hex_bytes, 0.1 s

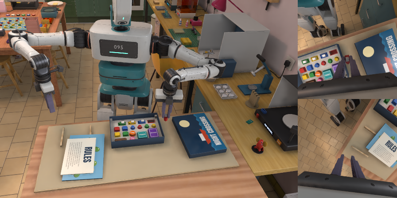R -449 779 913, 0 100 0, 56 0 -83, 28. L 128 828 943, 0 99 12, 100 0 0, 17. Base. Camera 931, 3 61 79, 100 -5 0

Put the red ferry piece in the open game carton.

800800800800800800C7D8207A07EF7D280297DE7C800800800
